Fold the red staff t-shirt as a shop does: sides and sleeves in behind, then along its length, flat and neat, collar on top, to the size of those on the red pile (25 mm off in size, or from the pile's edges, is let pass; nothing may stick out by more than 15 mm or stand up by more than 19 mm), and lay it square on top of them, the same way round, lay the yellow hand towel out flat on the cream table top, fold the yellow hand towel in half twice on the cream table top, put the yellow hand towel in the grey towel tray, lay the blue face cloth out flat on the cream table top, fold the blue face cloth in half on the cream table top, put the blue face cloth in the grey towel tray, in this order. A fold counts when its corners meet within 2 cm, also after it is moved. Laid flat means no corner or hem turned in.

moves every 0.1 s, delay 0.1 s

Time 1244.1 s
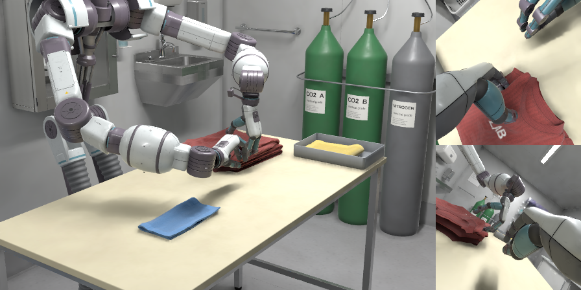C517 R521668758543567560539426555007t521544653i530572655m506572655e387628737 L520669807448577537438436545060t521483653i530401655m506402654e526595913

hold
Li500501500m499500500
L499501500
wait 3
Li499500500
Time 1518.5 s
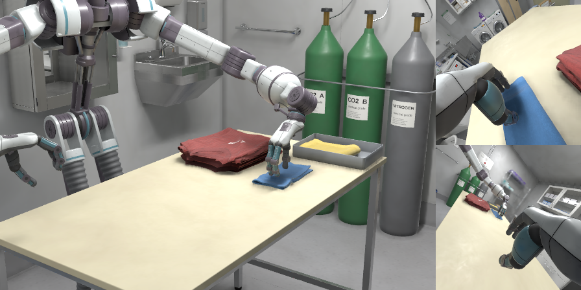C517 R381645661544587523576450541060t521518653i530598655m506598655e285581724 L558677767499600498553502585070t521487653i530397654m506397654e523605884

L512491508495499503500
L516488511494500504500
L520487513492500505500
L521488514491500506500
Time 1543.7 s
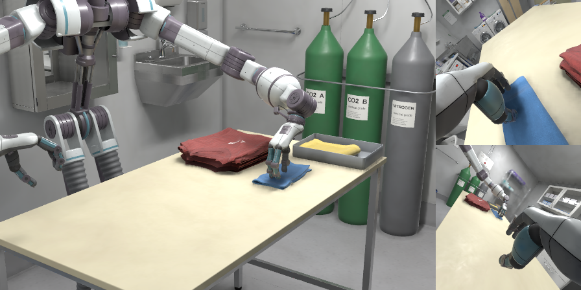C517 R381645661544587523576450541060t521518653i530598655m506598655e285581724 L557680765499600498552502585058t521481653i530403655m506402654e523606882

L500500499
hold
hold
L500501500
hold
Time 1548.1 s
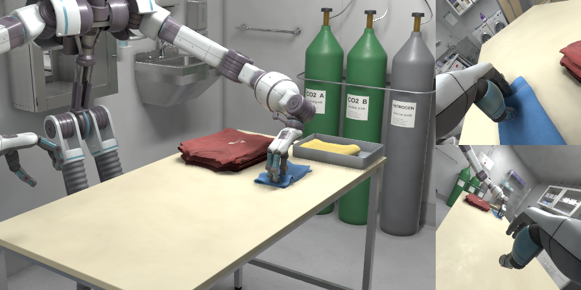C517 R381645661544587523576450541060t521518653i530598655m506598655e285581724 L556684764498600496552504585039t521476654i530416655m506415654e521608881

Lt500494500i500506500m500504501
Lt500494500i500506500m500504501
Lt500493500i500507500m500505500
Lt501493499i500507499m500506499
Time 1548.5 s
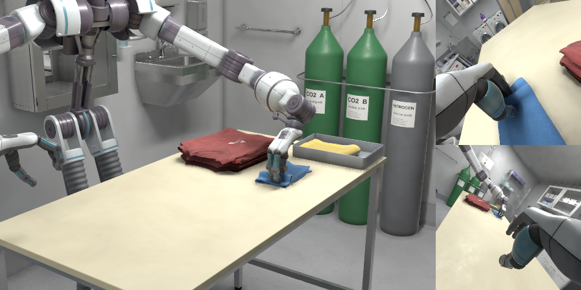C517 R381645661544587523576450541060t521518653i530598655m506598655e285581724 L556684764498600496552504585030t521471654i530422655m506419655e521608881

Lt501493499i500507499m500506499
Lt501494500i500506500m500505500
Lt500495500i500505500m500504500
Lt500495500i500506500m500504500
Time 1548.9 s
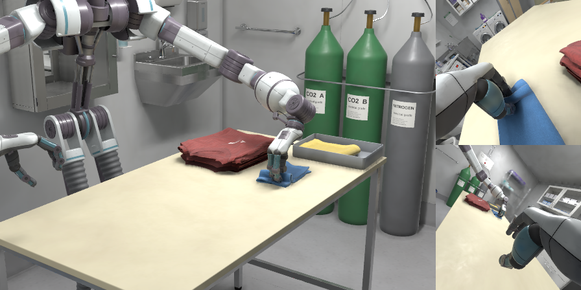C517 R381645661544587523576450541060t521518653i530598655m506598655e285581724 L556684764498600496552504585016t521465653i530430655m506426654e521609881

Lt500493499i500507499m500505500
Lt500498499i500507499
Li500504499m500505500
Li500501500m500505500
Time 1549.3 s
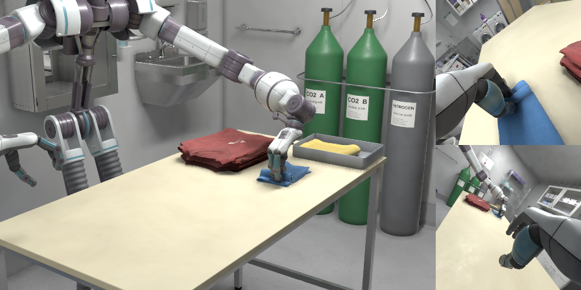C517 R381645661544587523576450541060t521518653i530598655m506598655e285581724 L556684764498600496552504585010t521463654i530435655m506431655e521609881

Lm500505500
L501504501m500506500
Lt501495500i500504499m500502499
Lt501488498i500508497m500503498
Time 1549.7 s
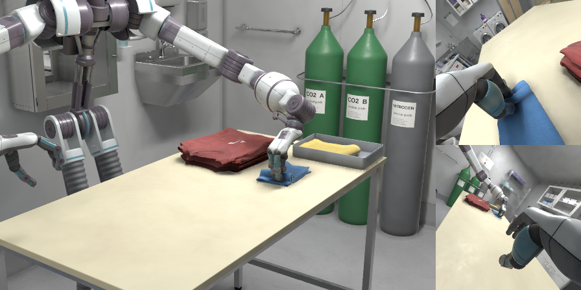C517 R381645661544587523576450541060t521518653i530598655m506598655e285581724 L556684764498600496552505585009t521465653i530435655m506435655e521609881

Lt502482496i499513495m500505497
Lt502479495i499514495m500507497
hold
hold
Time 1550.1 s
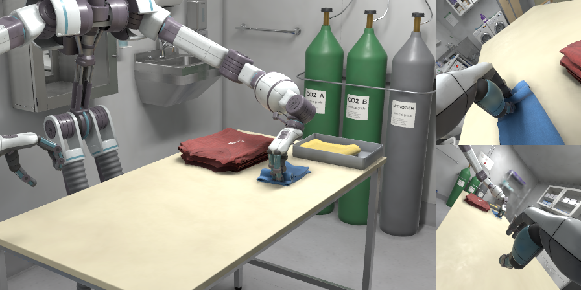C517 R381645661544587523576450541060t521518653i530598655m506598655e285581724 L556684764498600496552504585006t521463654i529437655m505436655e521609881

Lt502480494m501507497
Lt502479494
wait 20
L501502500
L501499500
L501495501501500500500
L501491501
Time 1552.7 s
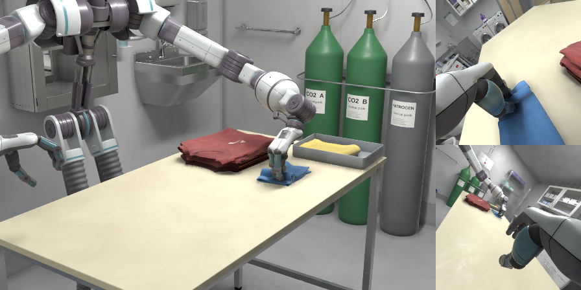C517 R381645661544587523576450541060t521518653i530598655m506598655e285581724 L557683764498600497552504585005t521462654i530437655m505437655e522608881

L501487501
L500486501
L501485502
L502485503
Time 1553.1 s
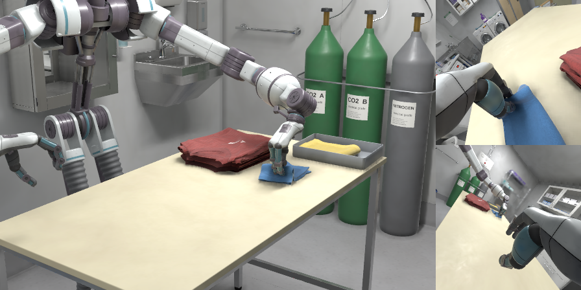C517 R381645661544587523576450541060t521518653i530598655m506598655e285580724 L557677765498600497552504585005t521462654i530437655m506437655e523606883

L503483504
L504481506
L504478507501499501500
L504478508e507487511
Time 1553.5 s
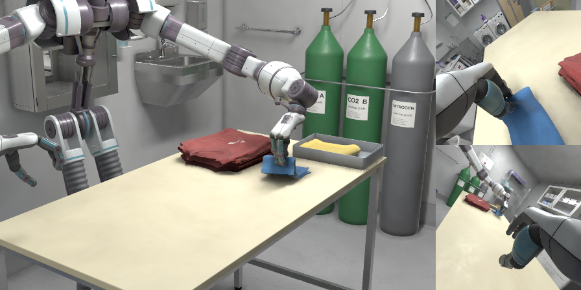C517 R381645661544587523576450541060t521518653i530598655m506598655e285580724 L558669767498600497552504585005t521462654i530437655m506437655e524604886

L505477509500498500500e507487513
L506477510500498500500e506489514
L506475510500498500500
L506478511500498501500
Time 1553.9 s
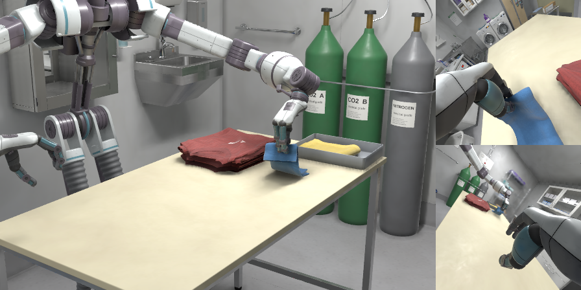C517 R381645661544587523576450541060t521518653i530598655m506598655e285580724 L561659771498600497550503587005t521462654i530437655m506437655e527598891

L506476511500497501500
L506475511500496500500
L506474512500495500500
L507473514500494501500
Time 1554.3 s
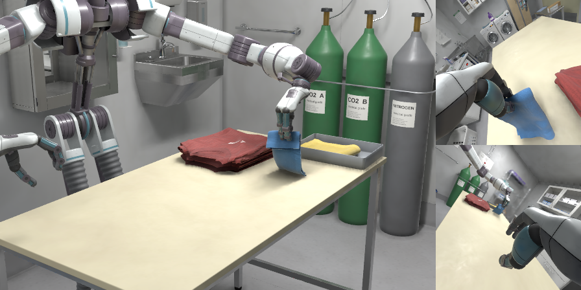C517 R381645661544587523576450541060t521518653i530598655m506598655e285581724 L563648776498600497545504589005t521462654i530437655m506437655e529594897

L507474516500492501500e504486523
L507474517500490500500m501507497
L507474518499489500500
L507477518499489500500
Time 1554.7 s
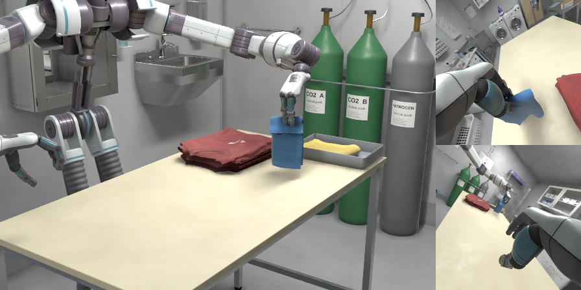C517 R381645661544587523576450541060t521518653i530598655m506598655e285580724 L566636782498600496533504594005t520462654i530437655m506437655e531589907

L508480519500489501500
L509482520500488501500
L510486523500487500500
L510489525500486500500
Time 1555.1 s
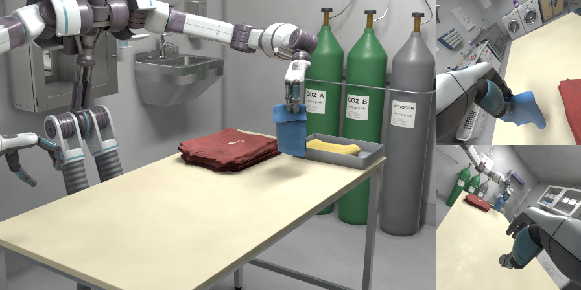C517 R381645661544587523576450541060t521518653i530598655m506598655e285581725 L570628791498600495516505599005t519462654i530437655m506436655e532585918

L511491526500484500500e497488532
L512493528500483500500
L513493529500483500500
L513494529500483500500
